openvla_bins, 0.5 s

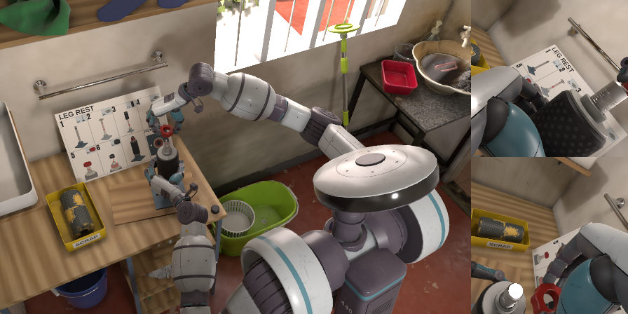R -245 -98 1645, -8 64 77, -100 -5 -7, 38, tips 21 27 153, 30 85 154, 6 86 155. L -254 27 1728, 2 -65 76, 100 7 3, 70, tips 28 -10 153, 32 -100 155, 7 -102 154. Base. Camera 2348, 8 -64 -76

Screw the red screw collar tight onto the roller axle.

129 151 107 128 128 128 50 128 128 128 128 128 128 128 128 128 128 128 128 128 128 128 119 128 128 128 128 128 128 128 128 128 128 128 128
